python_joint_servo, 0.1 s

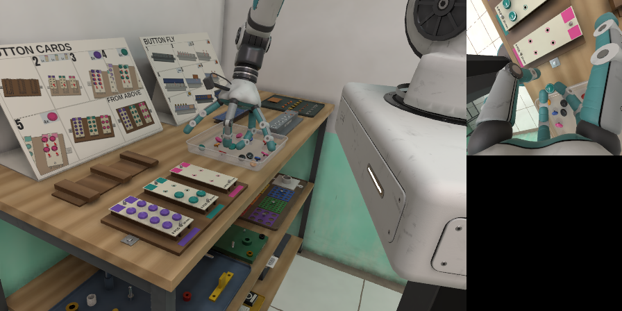R joints 60 44 103 20 53 26, 348 -352 83, 8 41 -91, -17 -89 -42, 34, tips 0 -24 146, 103 -33 137, 16 21 146, -16 19 146, -104 -34 137. Torso joints 780. Base. Camera 264 410 393, 9 -91 -41, -99 -13 8
arm.servo_j([1.040, 0.776, 1.795, 0.356, 0.928, 0.457])
arm.gripper.move(0.034)
arm.move_thumb(0.000, -0.024, 0.146)
arm.move_index(0.103, -0.033, 0.137)
arm.move_middle(0.016, 0.021, 0.146)
arm.move_ring(-0.016, 0.019, 0.146)
arm.move_little(-0.104, -0.034, 0.137)
torso.move(0.780)
base.move(0.000, 0.000, 0.000)

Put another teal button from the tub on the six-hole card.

arm.servo_j([0.960, 0.776, 1.817, 0.348, 0.969, 0.387])
arm.gripper.move(0.033)
arm.move_index(0.103, -0.034, 0.137)
arm.move_middle(0.015, 0.020, 0.146)
arm.move_ring(-0.014, 0.019, 0.145)
arm.move_little(-0.103, -0.034, 0.137)
